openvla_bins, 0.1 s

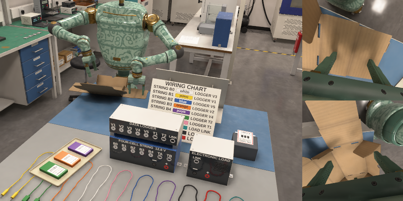R -399 -195 2002, 20 88 42, 15 -45 88, 107. L -100 -54 1986, -5 88 46, 99 11 -9, 80. Base. Camera 893, 5 -88 -46

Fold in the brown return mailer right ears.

130 130 124 130 122 139 252 128 128 128 128 128 128 185 128 128 128
